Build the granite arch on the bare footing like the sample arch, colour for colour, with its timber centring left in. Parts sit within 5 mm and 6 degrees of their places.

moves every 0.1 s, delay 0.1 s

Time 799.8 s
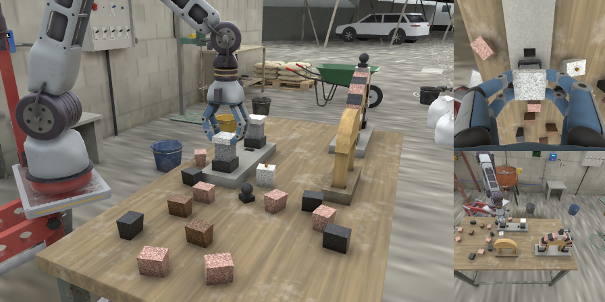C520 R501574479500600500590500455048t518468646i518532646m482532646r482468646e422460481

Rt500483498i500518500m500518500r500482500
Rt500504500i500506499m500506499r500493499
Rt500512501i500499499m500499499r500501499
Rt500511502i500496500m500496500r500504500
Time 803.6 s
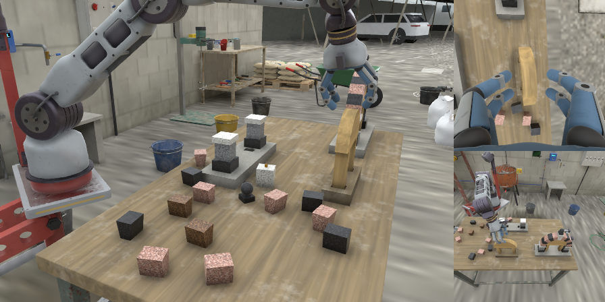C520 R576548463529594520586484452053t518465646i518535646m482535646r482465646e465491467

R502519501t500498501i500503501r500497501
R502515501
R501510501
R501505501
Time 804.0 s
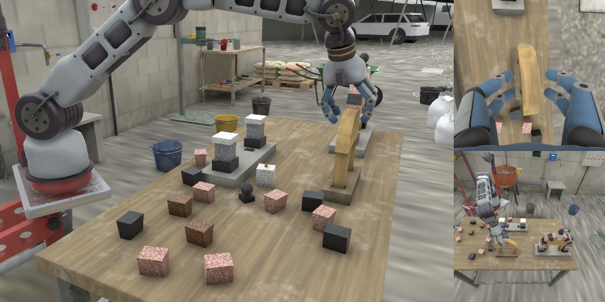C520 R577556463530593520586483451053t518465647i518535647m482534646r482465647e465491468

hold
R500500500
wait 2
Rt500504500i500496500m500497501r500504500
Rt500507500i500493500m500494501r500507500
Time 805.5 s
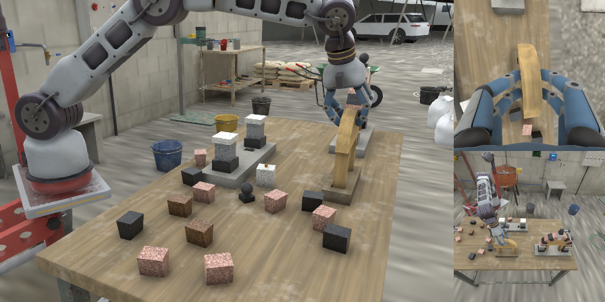C520 R577557464530593520586483452025t518481647i518521647m482521647r482480647e465492468

R500493500t500531483m500456473r500542474
R500485500
R500475500
R498461500
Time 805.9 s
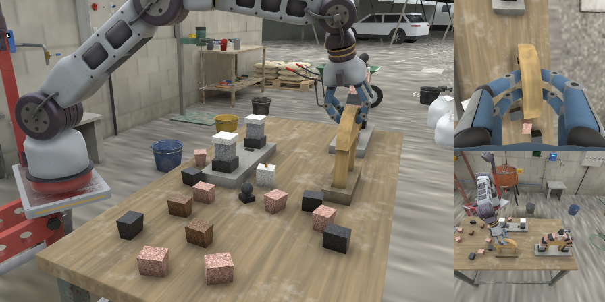C520 R577555464530593520586483452023t518482646i518521647m482521646r482481646e465492468

R496449502
R488444507
R478448513
R466454520
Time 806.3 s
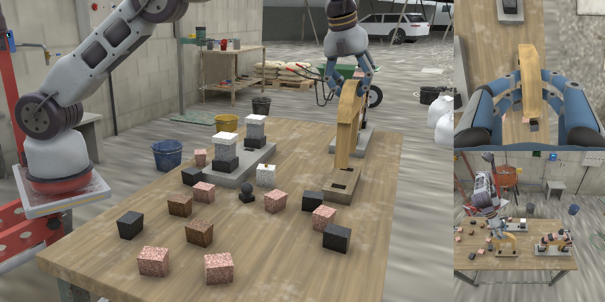C520 R575537465530593520586483451023t518482646i518521646m482521646r482481646e464489468

R456462526
R449470530
R446479531
R444487533500500501500
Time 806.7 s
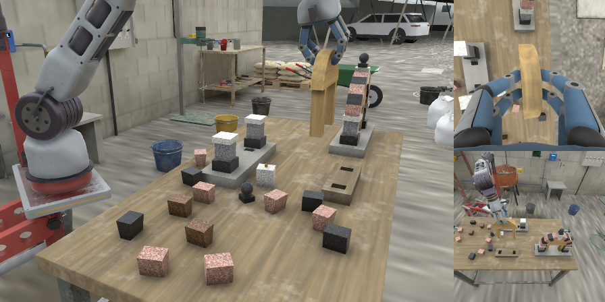C520 R559521474530593520586482451023t518482646i518521646m482521646r482481646e447473474

R442493533
R442496534
R442499534
R445503532
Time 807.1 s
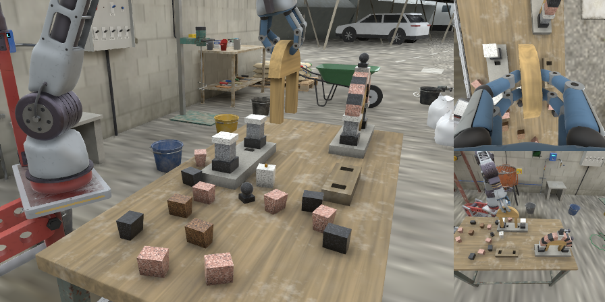C520 R536518488530593520586483451023t518482646i518521646m482521646r482481646e423460480

R451509528
R462517522500500501500
R475525515
R487532508
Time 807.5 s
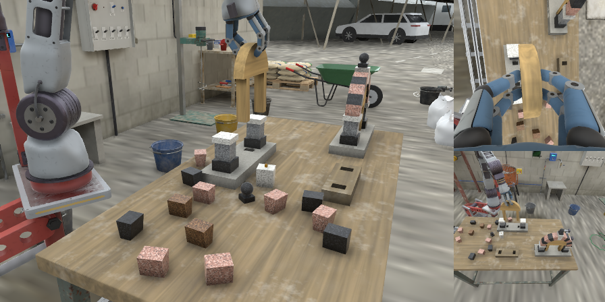C520 R516521500530593520586483451023t518482646i518521646m482521646r482481646e404455483

R494535503
R497534501
R499533500
R500531500
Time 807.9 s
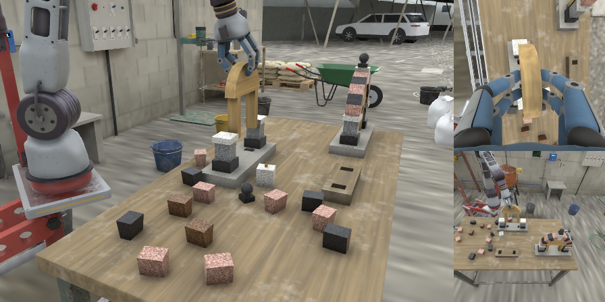C520 R513535502529594520586483451023t518482646i518521646m482521646r482481646e402454483

R500526500
R500518500
R500511500
R500506500
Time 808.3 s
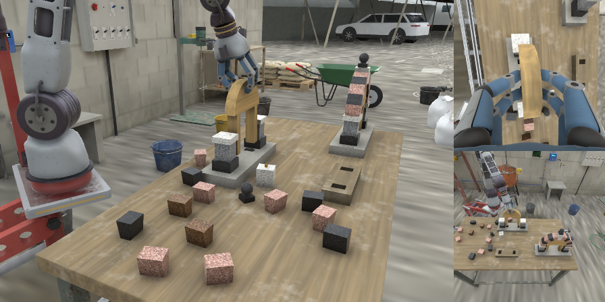C520 R513546502529594520586483451023t518482646i518521646m482521646r482481646e406455483

hold
hold
hold
R499500500
R499503500500500501500
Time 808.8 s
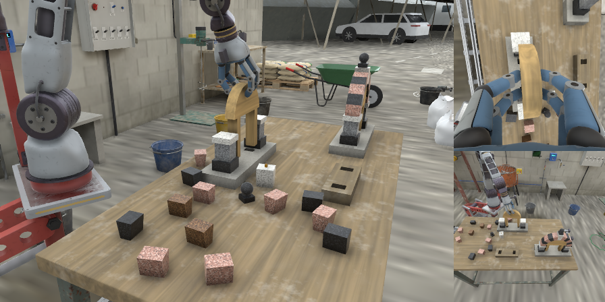C520 R513548502529594520586483451023t518482646i518521646m482521646r482481646e406455483

R499505501500499501500
R500505501501499501500
R499505501
R500505500
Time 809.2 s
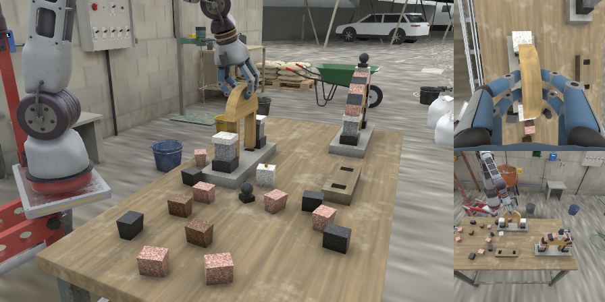C520 R513550502528594521586485452023t518482646i518521646m482521646r482481646e407455483

R500505500
R500505500
R499506500
R499506500
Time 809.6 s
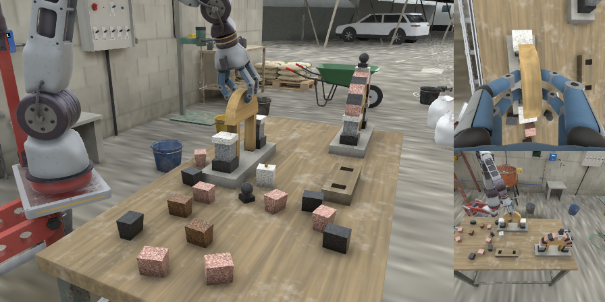C520 R513552502528594521586485452023t518482646i518521646m482521646r482481646e408456483

R500505500
R500505500
R500505500
R500506500
